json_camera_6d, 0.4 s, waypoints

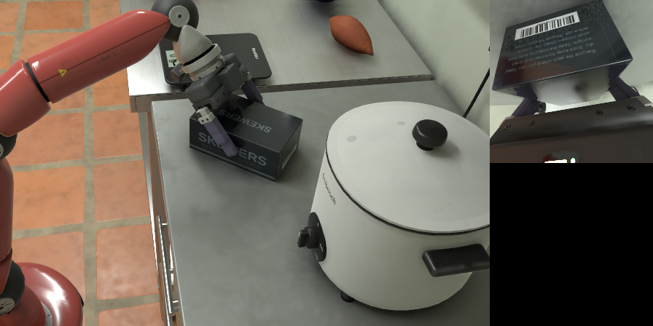R 3 -59 972, 52 78 35, 46 -60 66, 110. Camera 1584, 7 -71 -70
{"arm": {"position": [0.003, -0.059, 0.972], "rotation": [-0.725, 0.180, 0.664, 0.456, -0.598, 0.659], "gripper": 0.110}}

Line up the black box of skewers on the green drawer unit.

{"arm": {"position": [0.009, -0.049, 0.976], "rotation": [-0.725, 0.180, 0.665, 0.455, -0.599, 0.659], "gripper": 0.110}}
